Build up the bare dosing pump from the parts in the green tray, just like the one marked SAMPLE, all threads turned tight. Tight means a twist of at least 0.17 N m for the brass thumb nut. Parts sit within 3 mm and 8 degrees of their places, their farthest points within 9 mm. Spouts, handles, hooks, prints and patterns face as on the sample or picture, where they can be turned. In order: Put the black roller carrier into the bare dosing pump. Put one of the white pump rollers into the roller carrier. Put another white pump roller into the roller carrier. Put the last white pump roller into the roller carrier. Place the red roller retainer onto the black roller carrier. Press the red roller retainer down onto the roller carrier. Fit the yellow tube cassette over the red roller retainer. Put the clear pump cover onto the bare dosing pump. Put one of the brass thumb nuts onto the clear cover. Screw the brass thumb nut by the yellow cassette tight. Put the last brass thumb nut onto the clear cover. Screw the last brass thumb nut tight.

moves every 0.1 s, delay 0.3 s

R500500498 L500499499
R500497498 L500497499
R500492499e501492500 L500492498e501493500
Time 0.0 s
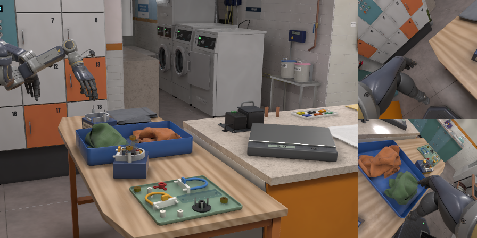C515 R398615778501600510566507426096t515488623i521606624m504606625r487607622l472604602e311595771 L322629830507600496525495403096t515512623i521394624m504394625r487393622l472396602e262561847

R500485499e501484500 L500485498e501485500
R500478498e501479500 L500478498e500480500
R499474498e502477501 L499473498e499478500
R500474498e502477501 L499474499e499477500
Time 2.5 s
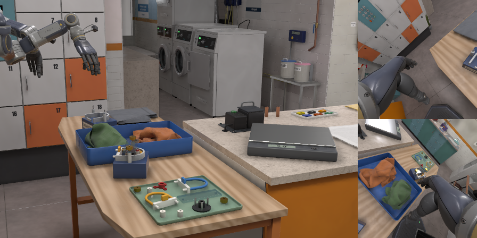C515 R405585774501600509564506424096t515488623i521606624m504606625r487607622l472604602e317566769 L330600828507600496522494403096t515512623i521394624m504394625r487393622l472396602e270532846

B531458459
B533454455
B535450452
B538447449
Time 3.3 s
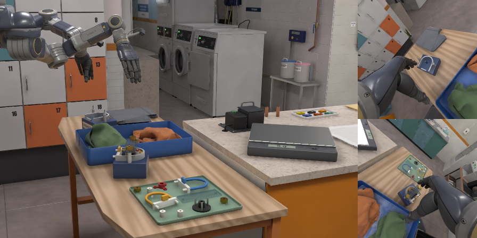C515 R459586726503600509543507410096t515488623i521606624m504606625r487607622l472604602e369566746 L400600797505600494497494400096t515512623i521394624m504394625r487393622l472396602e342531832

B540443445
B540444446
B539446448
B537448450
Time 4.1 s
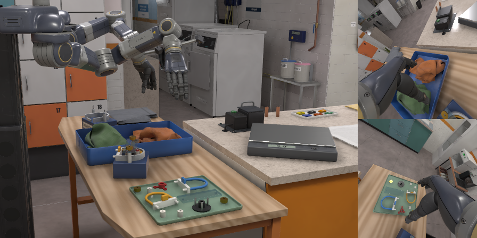C515 R507586648506600508512507401096t515488623i521606624m504606625r487607622l472604602e428566695 L474600734503600493465494407096t515512623i521394624m504394625r487393622l472396602e430531785

B522470470
B519475476
B515481482
B510487487
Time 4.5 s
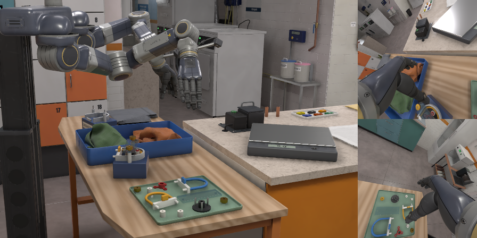C515 R516586620507600507501507400096t515488623i521606624m504606625r487607622l472604602e446566672 L493600709502600493455495411096t515512623i521394624m504394625r487393622l472396602e459531761

B505494493
hold
hold
hold
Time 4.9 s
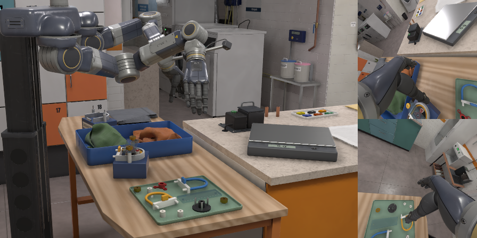C515 R521586602507600507495507400096t515488623i521606624m504606625r487607622l472604602e453566659 L503600693502600493450495414096t515512623i521394624m504394625r487393622l472396602e472531748

hold
hold
hold
hold
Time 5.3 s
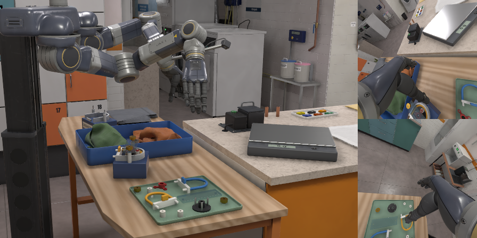C515 R520585604507600506495507400096t515488623i521606624m504606625r487607622l472604602e454566659 L502600694502600492450494414096t515512623i521394624m504394625r487393622l472396602e472531747

hold
hold
Lm500501500
Li498500500m500515500r500508501l500501501
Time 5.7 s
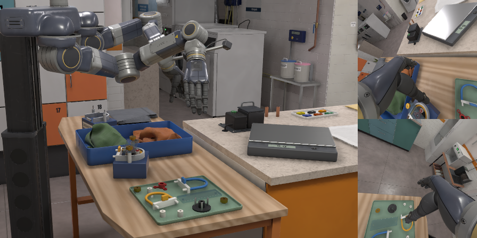C515 R521586603507600506495507400096t515488623i521606624m504606625r487607622l472604602e454566659 L503600693502600493450494414096t515512623i521394624m504394625r487393622l472396602e472531747

Li496500500m500547485r500538496l502520507
Li495500500m501555465r502563471l505552498
Lm502541453r502553451l507562471
Li498500500m502517465r502525452l505540452
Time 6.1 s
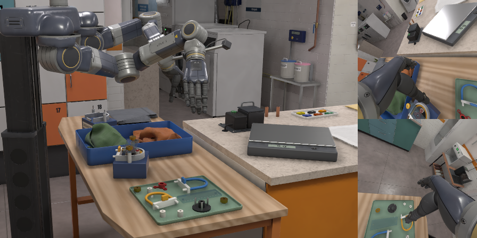C515 R521586603507600506495507400096t515488623i521606624m504606625r487607622l472604602e454566659 L503600694502600492450494414096t515512623i520394624m504404625r487399622l472397603e472531747

Lr501504473l502513464
Ll500500483
hold
R499499491 L499500498t500492501i500508501m500500499r500500499l500499497
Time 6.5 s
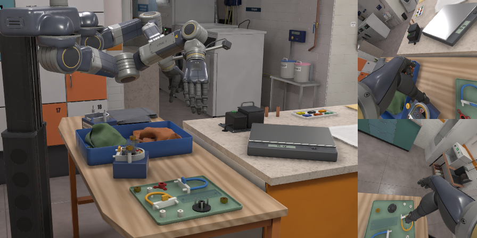C515 R521586603507600506495507400096t515488623i521606624m504606625r487607622l472604602e454566659 L503600693502600492450494414071t515512623i516395624m506456577r489460572l479462569e472531747

R499498479499499500500 Lt500488501i500511501
R497498467498499501500 L499500497500501500500t500487501i500512501
R496497461497499501500 L500501497t500487500i500513500
R494497457497499501500e514500488 L500501497t500487500i500514500
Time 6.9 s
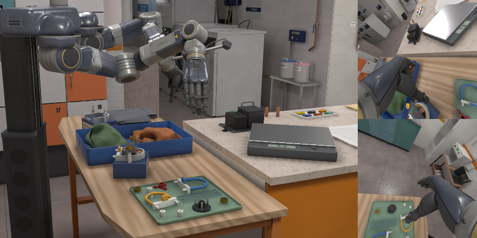C515 R521585601507600506495507400096t515488623i521606624m504606625r487607622l472604602e454566658 L503600693502600492450494414064t515508624i515400625m506457575r490460567l478461560e472532747

R492496454497499501500e515498487 L499500497t500487500i500512500
R488496451497499500500e516500485 L499500497500501500500t500488500i500513500
R485496449496499500500e516502483 Lt500490500i500506500
R482495448496498501500e516501482 L499500497t500493500i500505500
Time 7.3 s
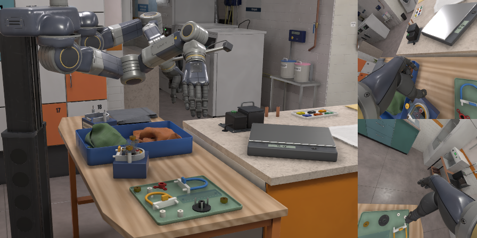C515 R519585586505600503497503400096t515488623i521606624m504606625r487607622l472604602e460566654 L503601693502600492449494414042t515493624i515415625m506457574r490460566l478461560e473532747

R478495446495498501500e517500479 L499500497t500498500i500503500
R474496445495499501500e516500480 L499501497501501500500t500498500
R470496446495499501500 L499501498t500493499i500508499m500500499r500500499l501500499
R466495447495498501500 L499500498500501500500t500499500i500501500m500499500l501500500
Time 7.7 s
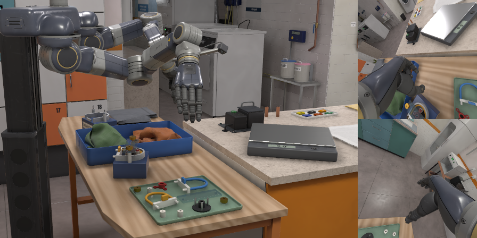C515 R512582561504600497499497400096t515488623i521606624m504606625r487607622l472604602e467566647 L503601692501600492448494415023t515479624i516426625m506457574r490460566l478461560e473532746

R462495448495498501500 L499500498t500492499i500507499m500500499r500500499l501500499
R458495450495498501500e516493472 L499501498t500502500i500497500m500500501r500500501l500500501
R454495453495498501500 L500501498500501500500
R451495457495498501500 L502506489500504500500
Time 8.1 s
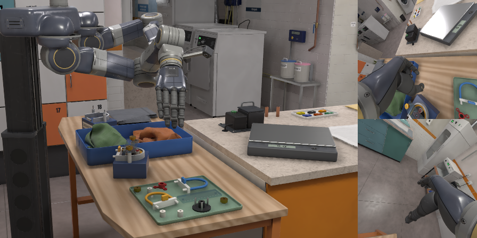C515 R499581538502600490502490400096t515488623i521606624m504606625r487607622l472604602e474566637 L503602691501600493447494415017t515476624i516431625m506456574r490460566l479461559e474532745

R449495460495499501500 L505517473501510500500
R448495463495499501500 L508525459501515500500l500500499e521514466
R446496466495498501500 L510529452501517499500e521515461
R445496471496498501500 L511530451501517499500e518516461
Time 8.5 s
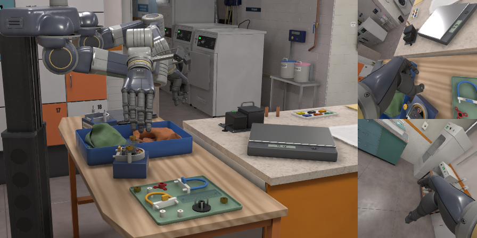C515 R479579517501599484505484401096t515488623i521606624m504606625r487607622l472604602e481563624 L504604687501600493443494418020t515477624i516429625m506457574r490460567l479461560e475533744

R444495476496498501500 L510530451501517500500e515518459
R445495481496498501500 L510529452501518499500e512521460
R446495485495499501500 L510530452501518499500e509521461
R448496489495499501500 L510531452501518499500
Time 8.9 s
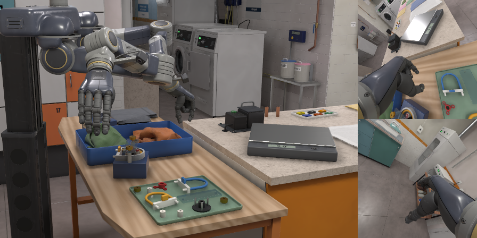C515 R456577503501597477507477403096t515488623i521606624m504606625r487607622l472604602e485558605 L509617667499600495424496435020t515477624i516429625m506457574r490460567l478461559e484540728

R451496492496498501500 L511530452500518499500e502520463
R454495494497498501500 L511528453500518499500e500516463
R457497497497499501500e485490458 L510529454500517499500e497518462
R461496499497499500500e483490465 L509528455500516499500e495519464
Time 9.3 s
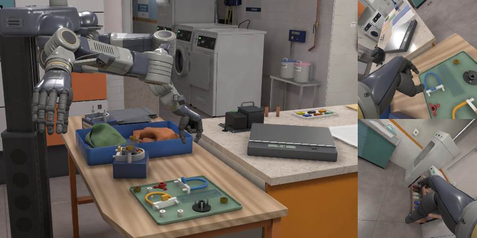C515 R433575497500596471510471405096t515488623i521606624m504606625r487607622l472604602e484555584 L514631645498600498410498457020t515477624i516429625m506457574r490460567l478461559e487549710

R465496501497499500500 L510525459500515499500
R474498502 L508523464500514499500
R488498502 L507520468500512499500
L507518474499510499500
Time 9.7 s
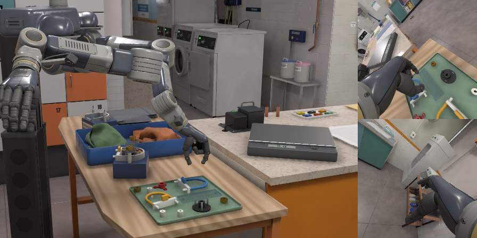C515 R415573494500594467512467406096t515488623i521606624m504606625r487607622l472604602e477550565 L518643625499600499402499482020t515477624i516429625m506457574r490460567l478461559e486557693

R500499502 L505518480499508499500
L503517488499505499500e492511483
L501515494
L500512498500501500500
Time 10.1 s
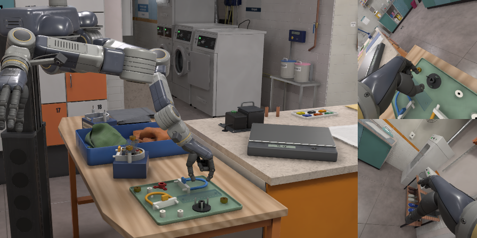C515 R410573495500594466513466407096t515488623i521606624m504606625r487607622l472604602e474549558 L522653611499600500400499499020t515477624i516429625m506457574r490460567l478461559e482565681

L499508500
L499504501
hold
hold
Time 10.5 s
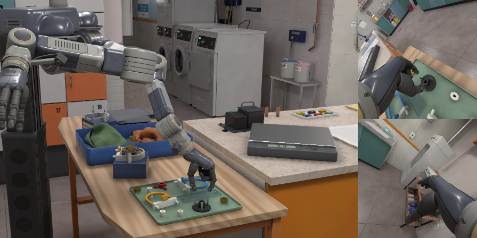C515 R410573495500594466513466407096t515488623i521606624m504606625r487607622l472604602e474549558 L522659608500600501400500503020t515477624i516429625m506457574r490460567l478461559e479569676

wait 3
R498499502 L499498502
R497499502 L498498502
hold
L499499502
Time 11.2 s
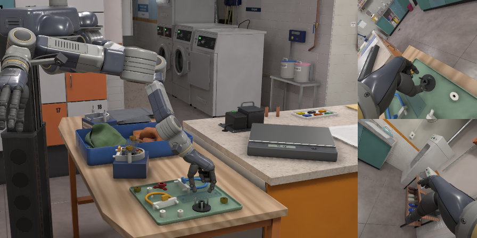C515 R410573495500594466513466407096t515488623i521606624m504606625r487607622l472604602e474549558 L522660608500600500400500503020t515477624i516429625m506457574r490460567l478461559e478570676

hold
hold
Le499505502
Le498512505
Le495521509
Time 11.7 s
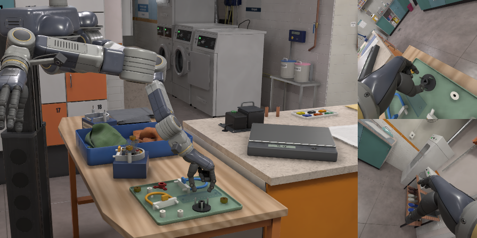C515 R410573495500594466513466407096t515488623i521606624m504606625r487607622l472604602e473549558 L522660609500600500400500503020t515477624i516429625m506457574r490460567l478461559e479570676

Le494522508
Le493521506
Le491523506
L499499501e489523505
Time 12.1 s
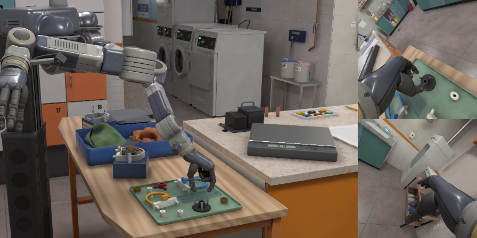C515 R410573495500594466513466407096t515488623i521606624m504606625r487607622l472604602e473549558 L522660608499600500400499503020t515477624i516429625m506457574r490460567l478461559e478574679

L499499500499500499500e489521503
Le488520502
Le487519500
Le486518498
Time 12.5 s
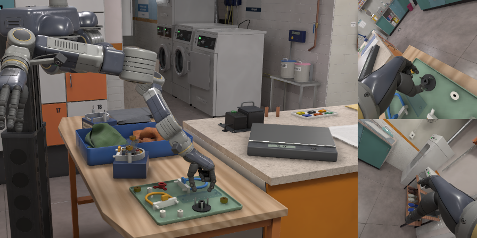C515 R410573495500594466513466407096t515488623i521606624m504606625r487607622l472604602e473549558 L522659609500600500400500502020t515477624i516428625m506457574r490460567l478461559e474584682

Le485517497
Le485516496
Le484514495
Le484513494
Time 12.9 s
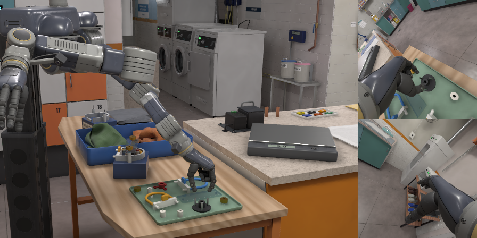C515 R410573495500594466513466407096t515488623i521606624m504606625r487607622l472604602e473549558 L522659608500600500400500502020t515477624i516428625m506457574r490460567l478461559e469592683

Le484512493
Le484511492
Le484509491
Le484508490
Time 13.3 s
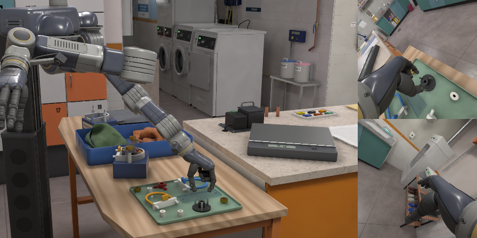C515 R410573495500594466513466407096t515488623i521606624m504606625r487607622l472604602e473549558 L522660608500600500400500503020t515477624i516428625m506457574r490460567l478461559e462599681

L499499501e485507490
Le488505491
L499499501
hold
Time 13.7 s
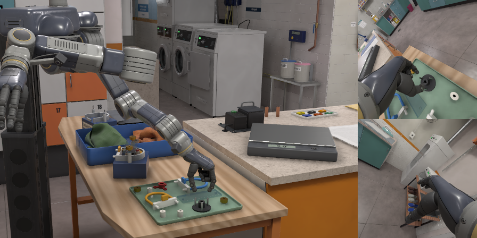C515 R410573495500594466513466407096t515488623i521606624m504606625r487607622l472604602e473549558 L522660608500600500400500503020t515477624i516429625m506457574r490460567l478461559e455604678

hold
L499504502
L499510503500499500500
L499514503
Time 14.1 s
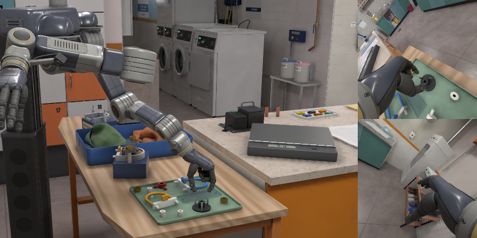C515 R410573495500594466513466407096t515488623i521606624m504606625r487607622l472604602e473549558 L522660608500600500400500503020t515477624i516429625m506457574r490460567l478461559e451605676

L500515501500500500500
L499515501
L499515501
L499514501
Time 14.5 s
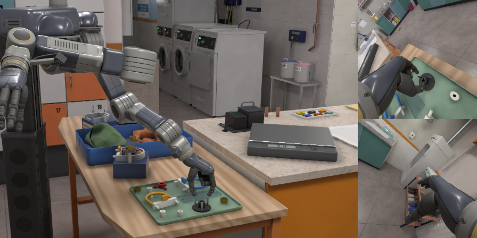C515 R410573495500594466513466407096t515488623i521606624m504606625r487607622l472604602e473549558 L522665609500600500400500502020t515477624i516429625m506457574r490460567l478461559e451605676

L499511501
L499505501
L499501501
hold
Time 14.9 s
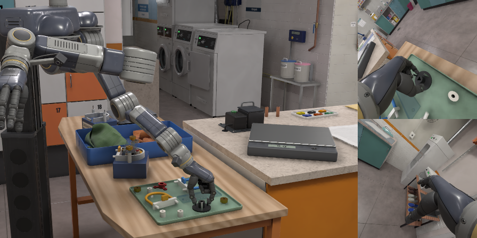C515 R410573495500594466513466407096t515488623i521606624m504606625r487607622l472604602e473549558 L522671609500600500400500502020t515477624i516428625m506457574r490460567l478461559e451605674

hold
Lt500497500i499502500
Lt500496500i499503500
hold
Lt500497500i500504500
Lt500497500
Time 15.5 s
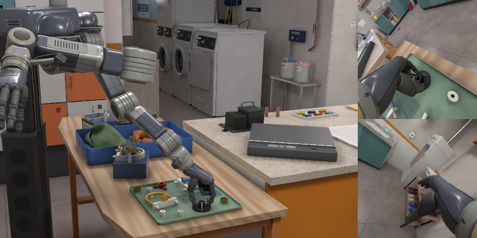C515 R410573495500594466513466407096t515488623i521606624m504606625r487607622l472604602e473549558 L522672609500600500400500502019t515477624i515429625m506457574r490460567l478461559e451604674

Lt500497500i500504500
Lt500497500i500504500
Lt500497500i500504500
Lt500501500i500499500
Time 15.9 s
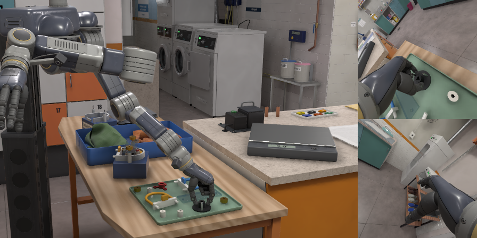C515 R410573495500594466513466407096t515488623i521606624m504606625r487607622l472604602e473549558 L522672609500600500400500502012t515472624i515433625m506457574r490460567l478461559e451604674

Lt500497499i501503499m500500499r500500499
Lt500492498i501508498m500500497r500500497l501500497
hold
L499498501m500500497r500500497
L499492501i501507498m500500497r500500497l501499498
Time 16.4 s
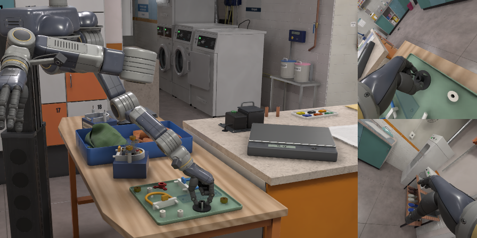C515 R410573495500594466513466407096t515488623i521606624m504606625r487607622l472604602e473549558 L522672609500600500400500502010t515471624i515435625m506457574r490460566l478461559e451604674

L499486501t501493498m500500497r500500497l501499498
L499481501m500500497r500500497l500500498
L499476502m500500497r500500497l500500498
L500466505500499500500
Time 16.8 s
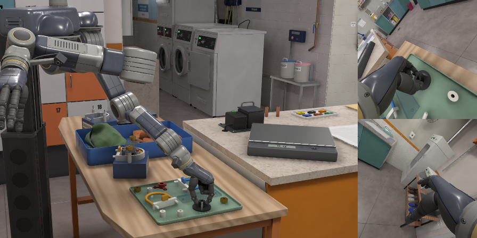C515 R410573495500594466513466407096t515488623i521606624m504606625r487607622l472604602e473549558 L522671609500600500400500502009t515470624i515436625m507456570r490460563l479461556e451605674

L502457509500498500500m500500497r500499497l500499498
L506451519500497500500
L509448531499495499500m500500497l500499498
L511452542498492498500
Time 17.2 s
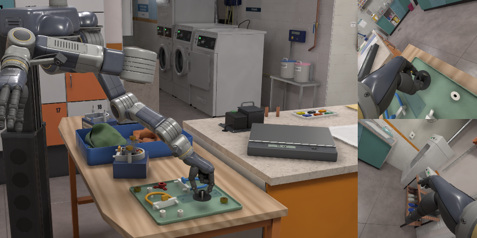C515 R410573495500594466513466407096t515488623i521606624m504606625r487607622l472604602e473549558 L522660610500600500400500501009t515470624i515436625m507456567r490460559l479460553e451606677

L512459549498491496500m500499498r500499499l500499499
L513466554497490494500
L513472558496489492500
L512477561495488490500r499498499
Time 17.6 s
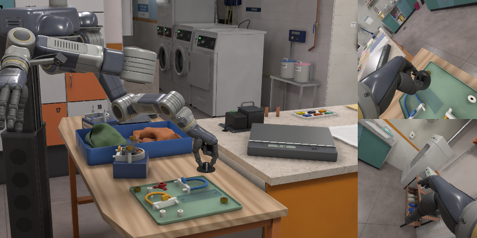C515 R410573495500594466513466407096t515488623i521606624m504606625r487607622l472604602e473549558 L526639622502600498400502493009t515470624i515436625m507456563r490459557l478459551e452608682

L510481562495488488500
L508485563495487486500
L507487564495487485500
L505489564496487484500
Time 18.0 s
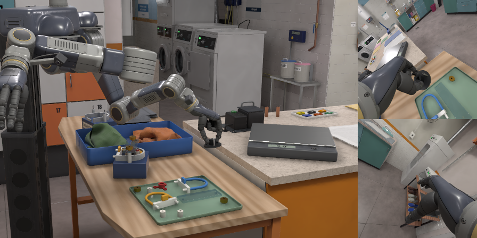C515 R410573495500594466513466407096t515488623i521606624m504606625r487607622l472604602e473549558 L533626646514599493403512477009t515470624i515436625m507455562r490458556l478458551e448613693

L503491564497486483500
L501494564498486484500
L499495564499486486500
L496496564500486488500
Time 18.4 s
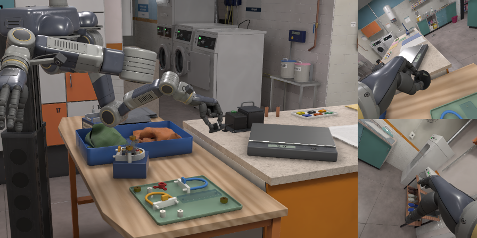C515 R410573495500594466513466407096t515488623i521606624m504606625r487607622l472604602e473549558 L537621670534593490413528460009t515470624i515436625m507455562r490457556l478458551e435619702

L494497564501486491500
L492497564501486494500
L490498563501486497500
L487499562501486500500
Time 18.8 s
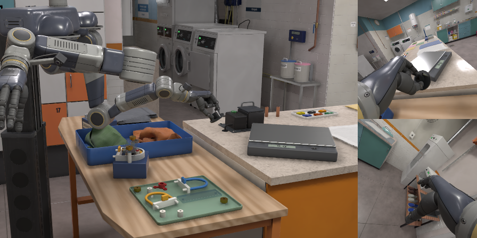C515 R410573495500594466513466407096t515488623i521606624m504606625r487607622l472604602e473549558 L538617702557582499433545441009t515470624i515436625m507455562r490457556l478458551e422622705

L484498562501486500500
L480498561501485500500
L477499560501485500500
L474500559501486500500
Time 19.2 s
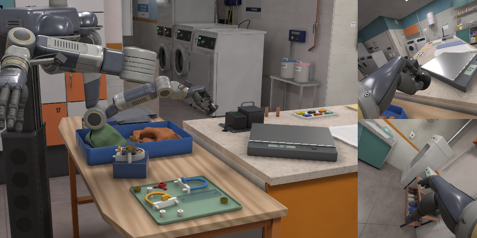C515 R410573495500594466513466407096t515488623i521606624m504606625r487607622l472604602e473549558 L535616730560579512449549429009t515470624i515436625m507455562r490457556l478458551e418623705

L471500558500486500500
L467500555500485500500
L464500553501485501500
L461500551501486501500
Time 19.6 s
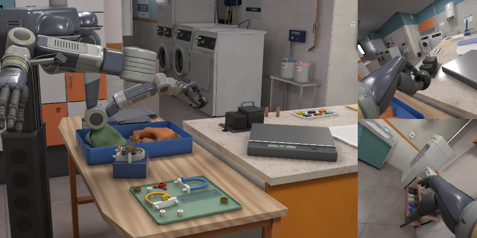C515 R410573495500594466513466407096t515488623i521606624m504606625r487607622l472604602e473549558 L525616756556579526466550421009t515470624i515436625m507455562r490457556l478458551e418623705

L459500549501486500500
L456501547500486500500
L454501545500486501500
L452501542498485503500
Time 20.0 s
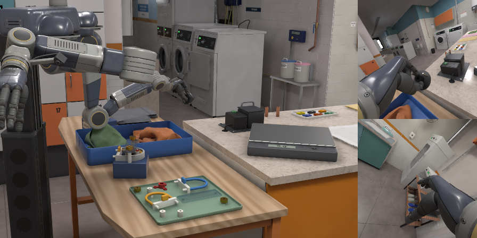C515 R410573495500594466513466407096t515488623i521606624m504606625r487607622l472604602e473549558 L510616780548579538483551415009t515470624i515436625m507455562r490457556l478458551e417623705

L451501541496485505500
L449502539493486506500
L447502537490486507500
L446503536487486507500
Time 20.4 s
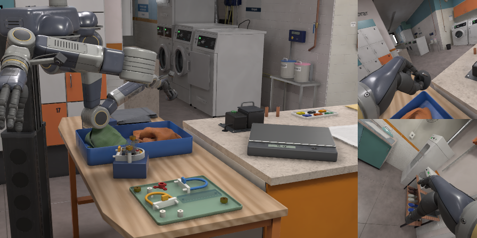C515 R410573495500594466513466407096t515488623i521606624m504606625r487607622l472604602e473549558 L490617800538580546501550413009t515470624i515436625m507455562r490457556l478458551e418623706

L445504534485486507500e524491531
L444505532484486507500
L443505531485486506500
L442507529485486505500
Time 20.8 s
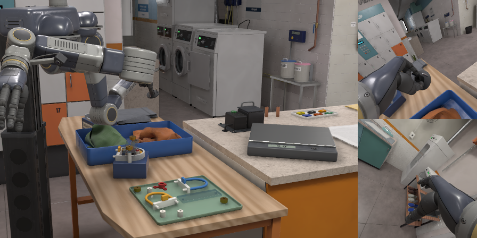C515 R410573495500594466513466407096t515488623i521606624m504606625r487607622l472604602e473549558 L467618817520590540515537408009t515470624i515436625m507455562r490457556l478458551e427621712

L441509527486487504500
L441510524488487503500
L442512522490487502500
L447515519492489501500
